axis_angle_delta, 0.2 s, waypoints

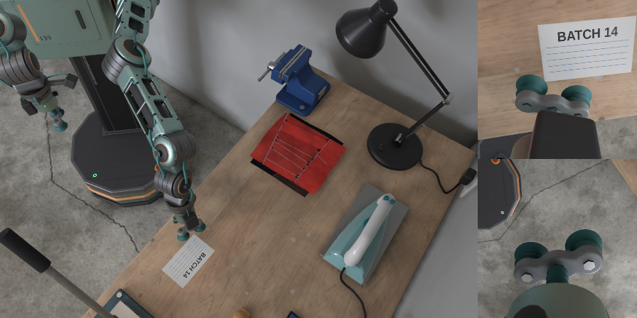R 486 24 222, 5 10 -99, 96 27 7, 40. L 769 321 56, 34 11 -93, 40 -92 4, 40. Camera 1135 382 1047, -50 8 -86, 14 99 1

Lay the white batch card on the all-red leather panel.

right position: 0.0 0.0 0.0
left position: 1.8 -2.1 -1.7; rotation: 0.20 -0.56 -0.80 1.9
